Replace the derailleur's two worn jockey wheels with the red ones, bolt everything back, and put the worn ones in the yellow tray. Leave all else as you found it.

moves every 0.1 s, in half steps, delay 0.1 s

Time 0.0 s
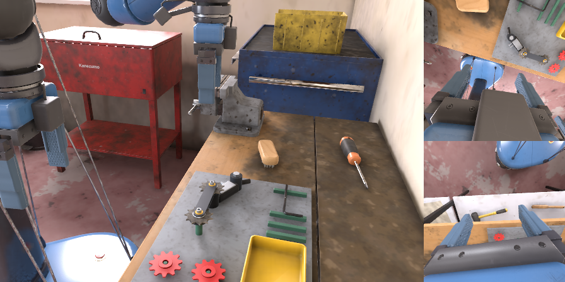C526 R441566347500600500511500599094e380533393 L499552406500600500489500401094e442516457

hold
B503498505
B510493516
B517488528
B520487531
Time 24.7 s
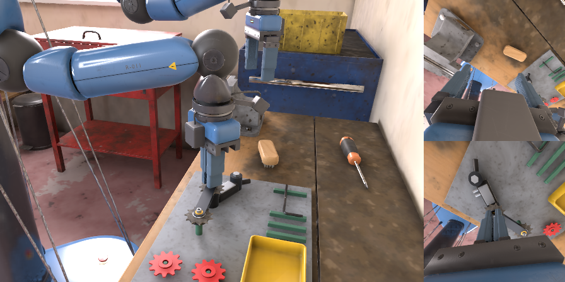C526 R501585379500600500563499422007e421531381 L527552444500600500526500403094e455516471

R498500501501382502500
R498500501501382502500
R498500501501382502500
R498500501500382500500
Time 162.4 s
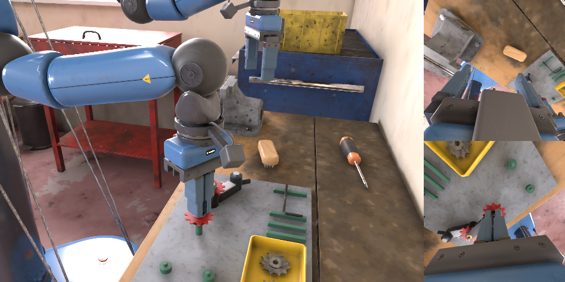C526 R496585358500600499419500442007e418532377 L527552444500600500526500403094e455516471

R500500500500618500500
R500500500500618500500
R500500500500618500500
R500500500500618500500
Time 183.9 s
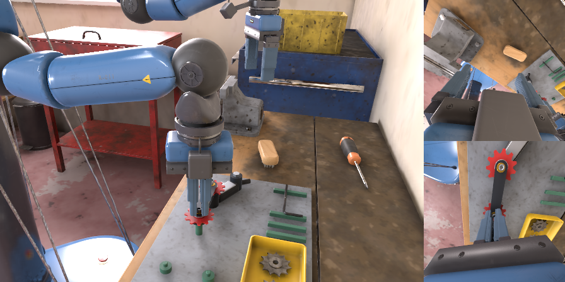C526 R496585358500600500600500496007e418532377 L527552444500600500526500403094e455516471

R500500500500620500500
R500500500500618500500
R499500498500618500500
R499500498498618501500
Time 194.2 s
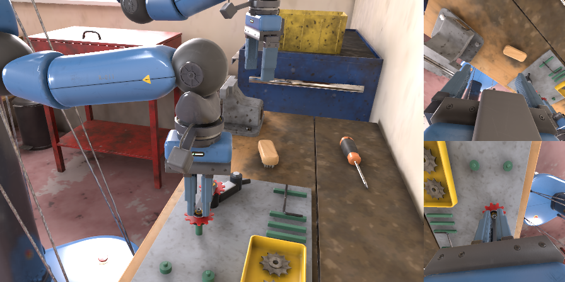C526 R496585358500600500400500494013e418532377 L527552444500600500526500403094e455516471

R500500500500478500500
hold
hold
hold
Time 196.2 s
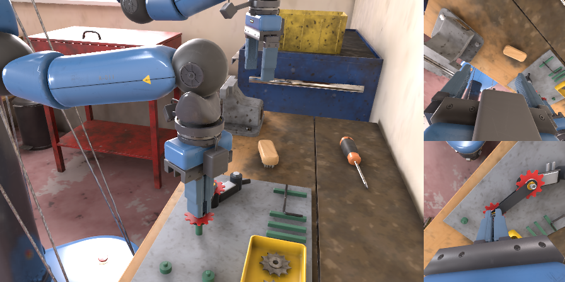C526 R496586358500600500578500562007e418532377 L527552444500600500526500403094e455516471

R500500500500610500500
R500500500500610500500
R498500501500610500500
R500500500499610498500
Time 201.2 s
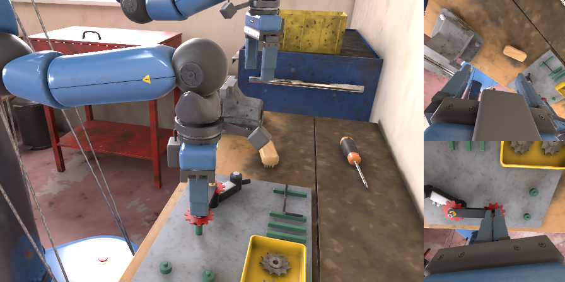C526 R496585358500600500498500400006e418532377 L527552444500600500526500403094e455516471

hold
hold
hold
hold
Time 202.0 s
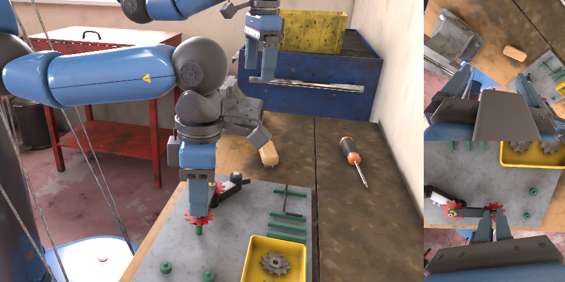C526 R496584358500600500499500400013e418532377 L527552444500600500526500403094e455516471

R502488508500428500500
R503492512500406500500
R503496512500394500500
R503498512500390500500
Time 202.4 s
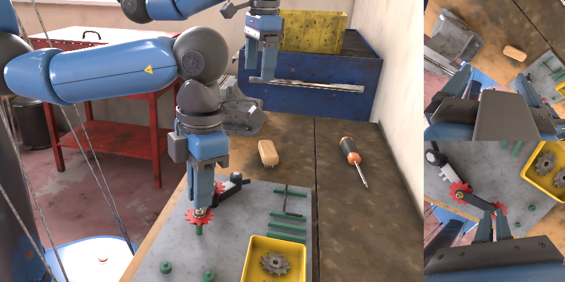C526 R496582360500600500553500415013e419532378 L527552444500600500526500403094e455516471

R503500512500390500500
R503500512500388500500
R503498512500388500500
R504498514502388499500
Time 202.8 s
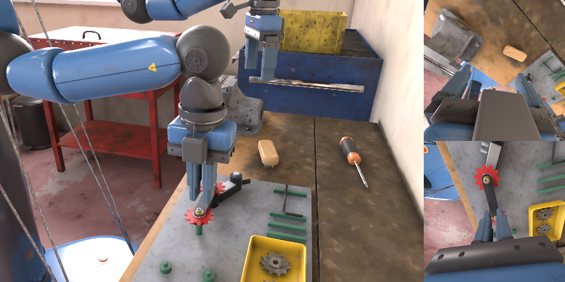C526 R497582363500600500599500483013e419532378 L527552444500600500526500403094e455516471

R504500514502388499500
R503500512500390500500
R503500512498390501500
R503498512500388500500
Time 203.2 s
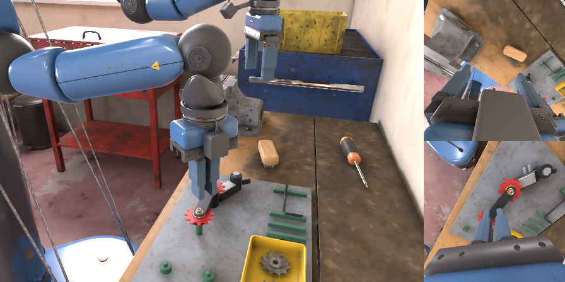C526 R498582366500600500579500562013e419532379 L527552444500600500526500403094e455516471

R504498514501388502500
R504498514500388500500
R503500512500388500500
R503500512500390500500
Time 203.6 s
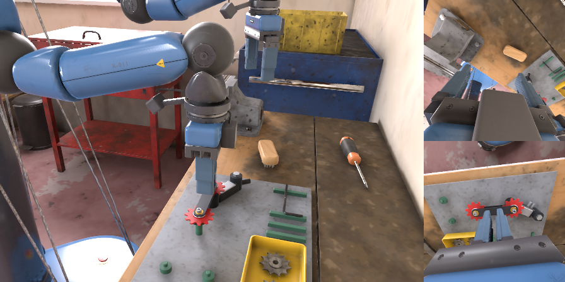C526 R498582369500600500505500600013e420532379 L527552444500600500526500403094e455516471

R503498512500388500500
R503498512500388500500
R503500512500390500500
R503500512500390500500
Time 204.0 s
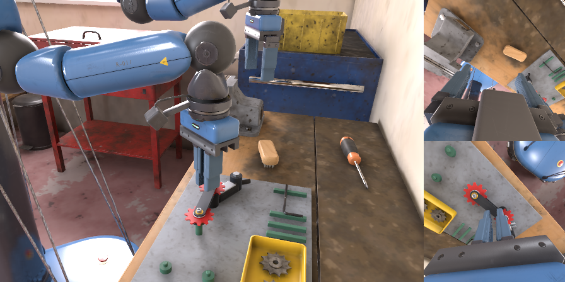C526 R499582372500600500429500570013e420531380 L527552444500600500526500403094e455516471

R504498514500388500500
R504498514500388500500
R503500512500388500500
R503500512500388500500
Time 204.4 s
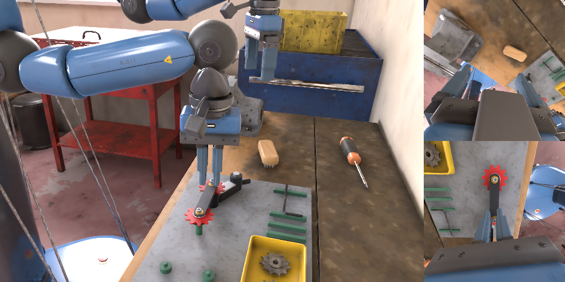C526 R500582375500600500400500494013e420531380 L527552444500600500526500403094e455516471

R503498512500390500500
R503498512500390500500
R503500512500394500500
R502500511500412500500
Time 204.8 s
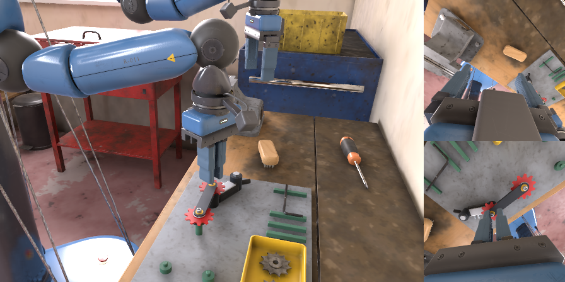C526 R501581377500600500438500422013e421531381 L527552444500600500526500403094e455516471

R502498508500432500500
R500498504500462500500
R498500501500488500500
hold
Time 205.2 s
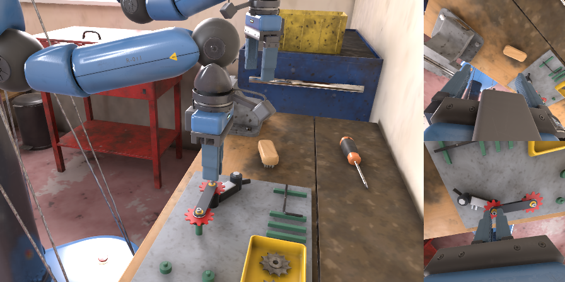C526 R501581379500600499475500403013e421531381 L527552444500600500526500403094e455516471

R500500500
hold
R500502500
R500508500
R500512500
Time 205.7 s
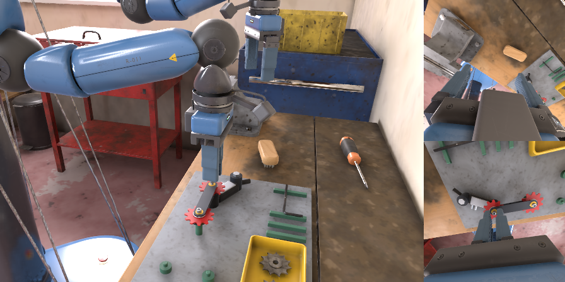C526 R501582379500600499475500403013e421531381 L527552444500600500526500403094e455516471

R500514500
R500512500
R498510501500500500487
hold
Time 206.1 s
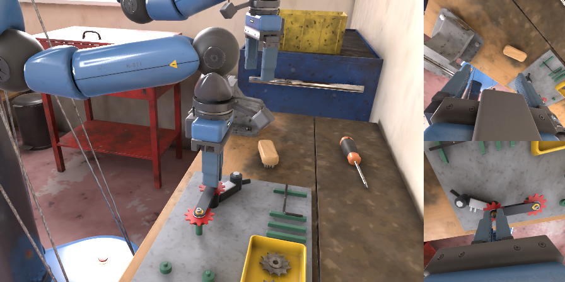C526 R501585379500600500474500403013e421531381 L527552444500600500526500403094e455516471

hold
hold
hold
hold
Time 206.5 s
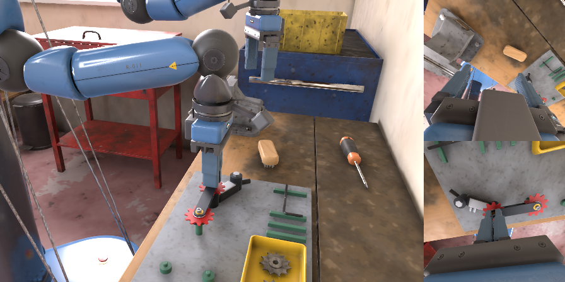C526 R501585379500600499474500403007e421531381 L527552444500600500526500403094e455516471

R500500500500508500500
R500500500500550500500
R500500500500594500500
R500500500500614500500
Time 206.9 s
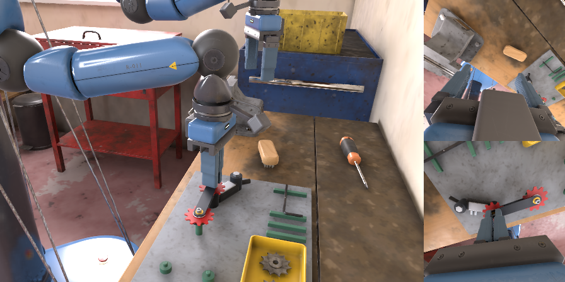C526 R501585379500600500451500413007e421531381 L527552444500600500526500403094e455516471

R500500500500618500500
R500500500500618500500
R500500500500618500500
R500500500500618500500
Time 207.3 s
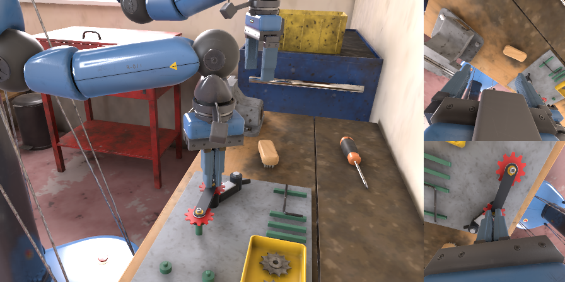C526 R501585379500600500401500484007e421531381 L527552444500600500526500403094e455516471

R500500500500618500500
R500500500500620500500
R500500500500620500500
R500500500500618500500
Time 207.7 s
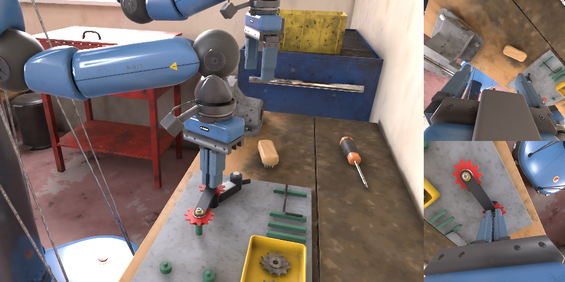C526 R501585379500600500426500567007e421531381 L527552444500600500526500403094e455516471

R500500500500618500500
R500500500500618500500
R500500500500618500500
R500500500500618500500
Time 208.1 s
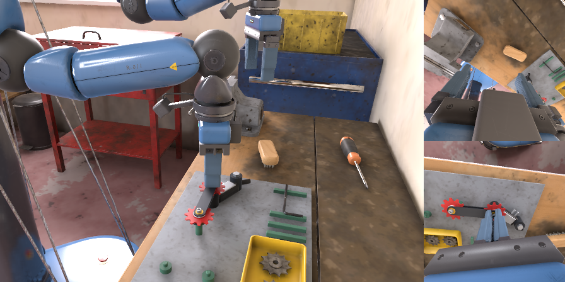C526 R501585379500600500506500600007e421531381 L527552444500600500526500403094e455516471

R500500500500618500500
R500500500500618500500
R500500500498620501500
R500500500500620500500
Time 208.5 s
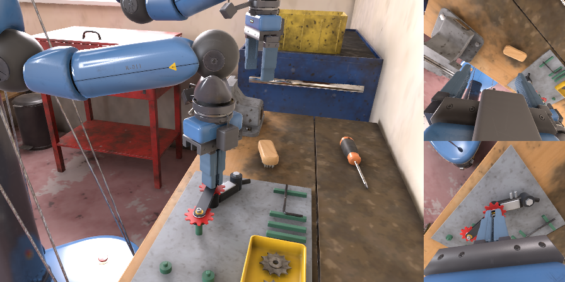C526 R501586379500600500582500558007e421531381 L527552444500600500526500403094e455516471

R500500500500618500500
R500500500500618500500
R500500500500618500500
R500500500500618500500
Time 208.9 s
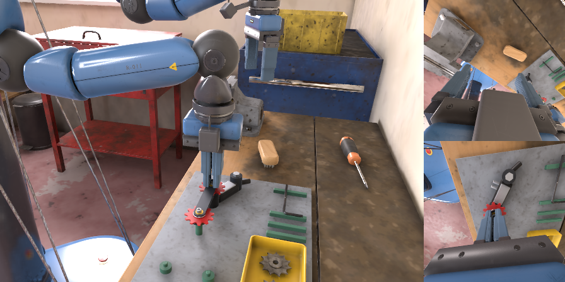C526 R501586379500600500596500472007e421531381 L527552444500600500526500403094e455516471

R500500500500618500500
R500500500499618498500
R500500500497610499510
R500500500500570500506
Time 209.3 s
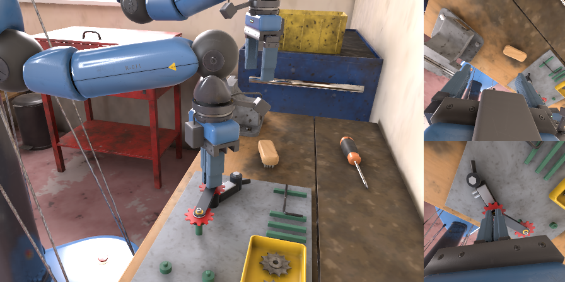C526 R501586379500600500539500408007e421531381 L527552444500600500526500403094e455516471

hold
hold
hold
hold
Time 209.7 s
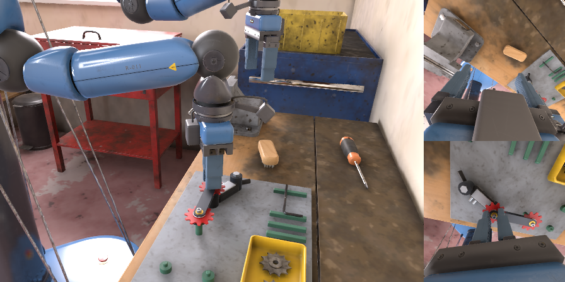C526 R501586379500600500520500402014e421531381 L527552444500600500526500403094e455516471

hold
hold
R500498500500450500500
R500498500500402500500
R500498500500384500500
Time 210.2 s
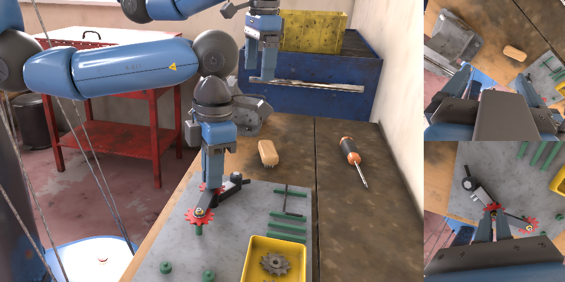C526 R501586379500600500544500410013e421531381 L527552444500600500526500403094e455516471

R500500500500382500500
R500500500500382500500
R500500500500382500500
R500498500500380500500
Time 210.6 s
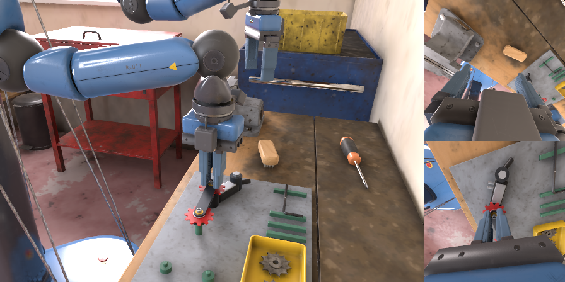C526 R501586379500600500597500477013e421531381 L527552444500600500526500403094e455516471

R500498500500380500500
R498500501500382500500
R498500501500382500500
R500500500500382500500
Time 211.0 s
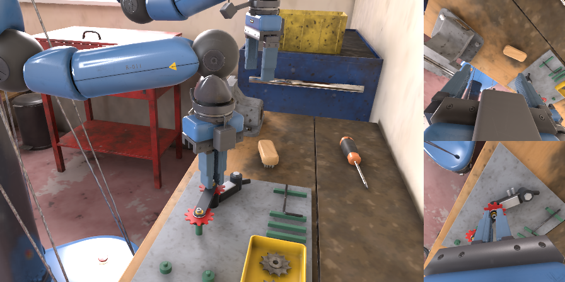C526 R501586379500600500578500562013e421531381 L527552444500600500526500403094e455516471

R500498500500382500500
R500498500500382500500
R500500500500382500500
R500500500500380500500
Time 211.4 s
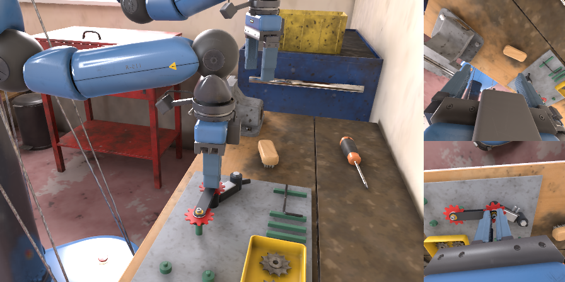C526 R501585379500600500500500600013e421531381 L527552444500600500526500403094e455516471

R500500500500382500500
R500500500500382500500
R498498501500380500500
R498498501500380500500
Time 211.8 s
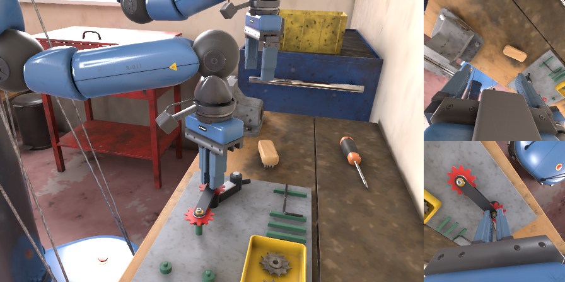C526 R501585379500600500422500563013e421531381 L527552444500600500526500403094e455516471

R500500500500382500500
R500500500500382500500
R499500498500382500500
R499500498500382500500
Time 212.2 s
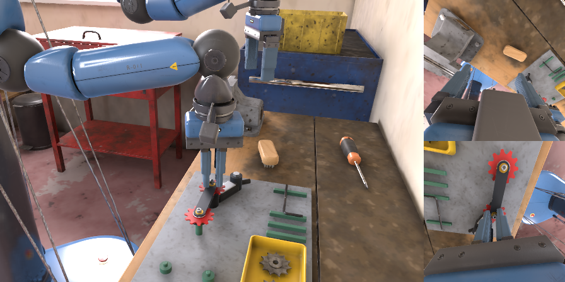C526 R501585379500600500402500478013e421531381 L527552444500600500526500403094e455516471

R500498500500382500500
R498498501500382500500
R498500501500390500487
R500500500500430500500
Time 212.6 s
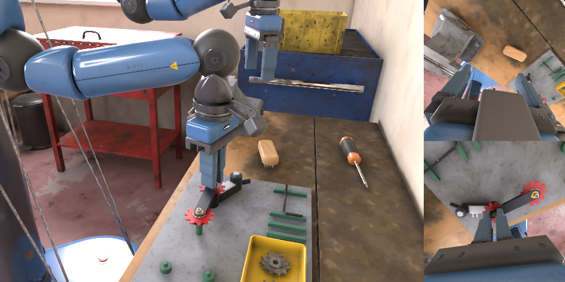C526 R501585379500600500455500411013e421531381 L527552444500600500526500403094e455516471

hold
hold
R500500500500500500500
hold
R500500500500508500500
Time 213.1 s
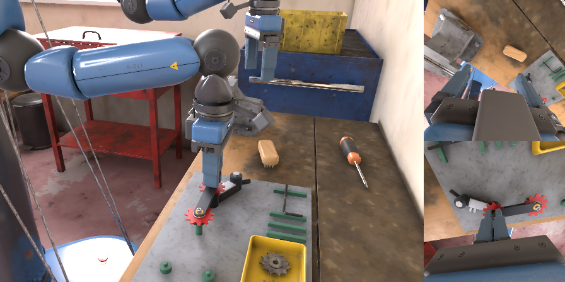C526 R501585379500600500475500403007e421531381 L527552444500600500526500403094e455516471

R500500500500550500500
R500500500500594500500
R500500500499614498500
R500500500499618498500
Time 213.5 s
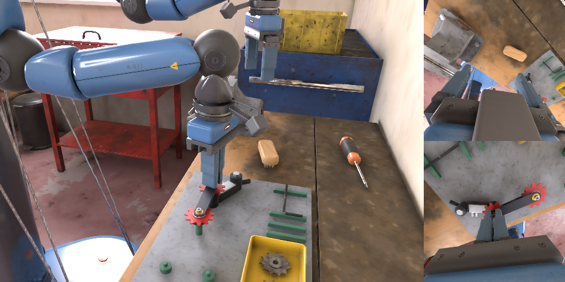C526 R501585379499600500442500419007e421531381 L527552444500600500526500403094e455516471

R500500500500620500500
R500500500500618500500
R500500500500618500500
R500500500500618500500
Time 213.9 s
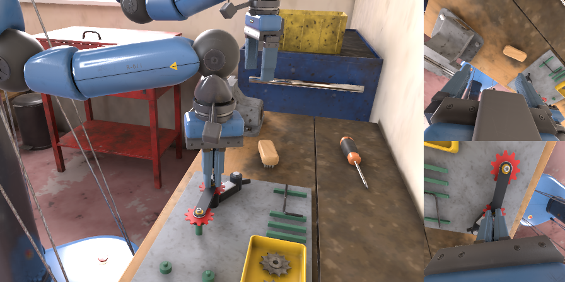C526 R501585379500600500400500495007e421531381 L527552444500600500526500403094e455516471

R500500500500618500500
R500500500500618500500
R500500500500620500500
R500500500500620500500
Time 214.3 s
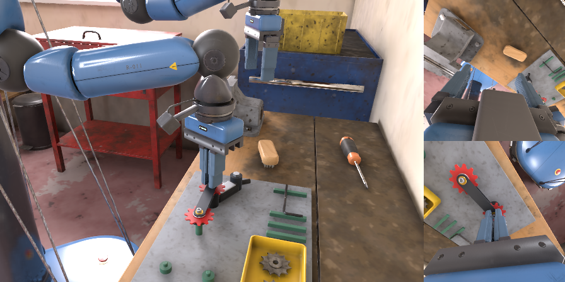C526 R501585379500600500433500575007e421531381 L527552444500600500526500403094e455516471

R500500500500618500500
R500500500500618500500
R500500500498618501500
R500500500498618501500
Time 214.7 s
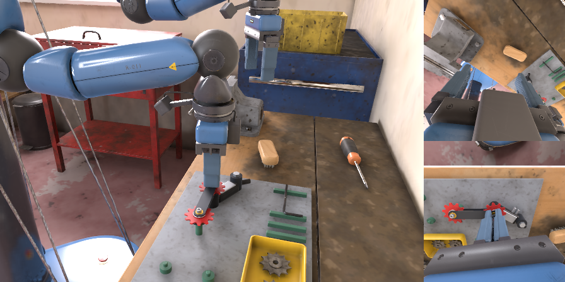C526 R501585379500600501517499599007e421531381 L527552444500600500526500403094e455516471

R500500500500620500500
R500500500500620500500
R500500500500618500500
R500500500499618498500
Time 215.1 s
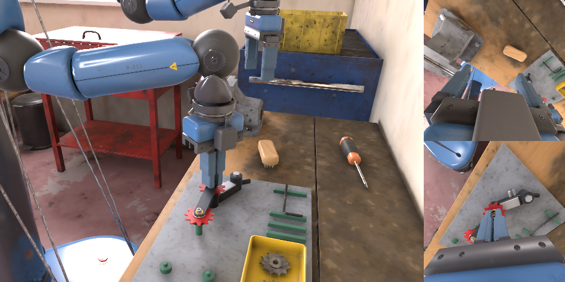C526 R501585379500600500588500548007e421531381 L527552444500600500526500403094e455516471

R500500500499618498500
R500500500500618500500
R500500500500618500500
R500500500500620500500
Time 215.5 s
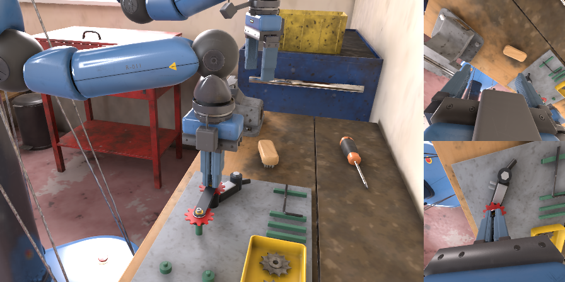C526 R501585379500600500593500462007e421531381 L527552444500600500526500403094e455516471

R500500500500618500500
R500500500500610500510
R500500500500570500506
hold
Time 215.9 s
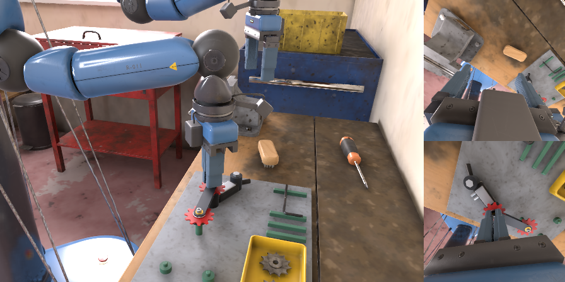C526 R501586379500600500530500405007e421531381 L527552444500600500526500403094e455516471

hold
R500500500500500500500
hold
hold
hold
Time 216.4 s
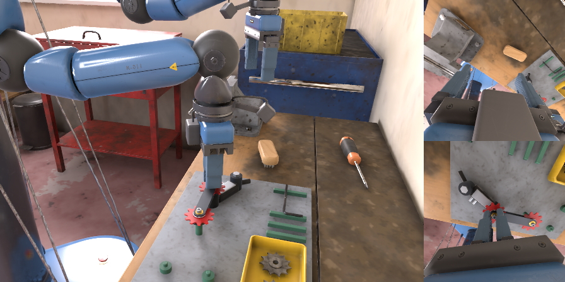C526 R501586379500600500519500402013e421531381 L527552444500600500526500403094e455516471

R498498501500450500500
R500498500500400500500
R500500500500384500500
R500500500500382500500
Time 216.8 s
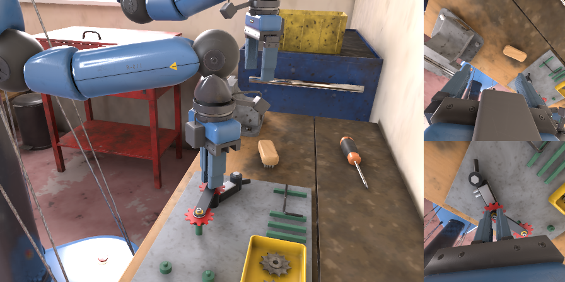C526 R501585379500600500562500422013e421531381 L527552444500600500526500403094e455516471

R498500501500380500500
R498500501500382500500
R499498498500382500500
R499498498500382500500
